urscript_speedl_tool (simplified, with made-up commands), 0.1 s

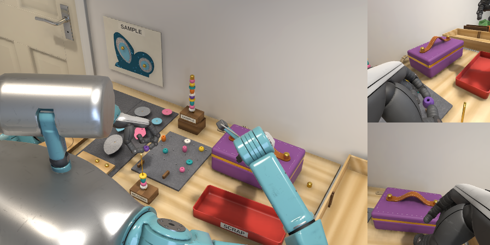R 158 805 903, -31 86 39, 78 0 63, 13, tips 15 27 124, 16 67 126, 6 44 74. L -110 895 1021, 32 82 -47, -83 1 -55, 6, tips 18 -32 106, 18 -61 108, 6 -44 68. Base. Camera 1026, 0 61 79, 100 0 0

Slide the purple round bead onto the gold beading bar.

right: speedl(in_tool([0.000, 0.000, 0.000, 0.00, 0.00, 0.00]), a=5)
right: rq_move(220)
right: set_thumb([0.000, 0.000, 0.000])
right: set_index([0.000, 0.000, 0.000])
right: set_middle([0.000, 0.000, 0.000])
left: speedl(in_tool([0.084, 0.095, -0.058, 0.03, 0.02, -0.01]), a=5)
left: rq_move(255)
left: set_thumb([0.000, 0.000, 0.000])
left: set_index([0.000, 0.000, 0.000])
left: set_middle([0.000, 0.000, -0.012])
set_base([0.000, 0.000, 0.00])
